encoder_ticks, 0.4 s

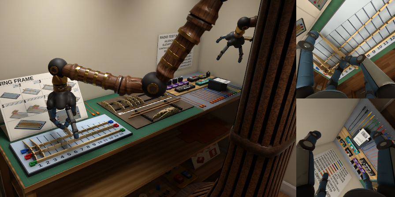R joints 106 81 -119 135 21 -70 -42, 485 -592 1092, 49 -41 -77, 11 90 -41, 195, tips 0 -110 179, 109 0 179, 0 109 179, -109 0 179. L joints 47 23 -6 79 3 -101 50, 539 661 870, 0 -1 -100, 2 -100 0, 0, tips 0 8 177, 116 0 177, 0 -8 178, -116 0 177. Torso joints 535. Base. Camera -478 1077 1483, 67 -62 -40, -66 -75 5
3249,2973,692,3586,2288,1250,1565,195,0,-110,179,109,0,179,0,109,179,-109,0,179,2583,2304,1977,2942,2078,896,2620,0,0,8,177,116,0,177,0,-8,178,-116,0,177,535,0,0,2048

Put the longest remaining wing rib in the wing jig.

3249,2973,692,3586,2287,1249,1565,195,0,-110,179,109,0,179,0,109,179,-109,0,179,2632,2394,1995,2779,2074,974,2548,0,0,-20,155,115,0,177,0,32,142,-116,0,177,535,0,0,2048
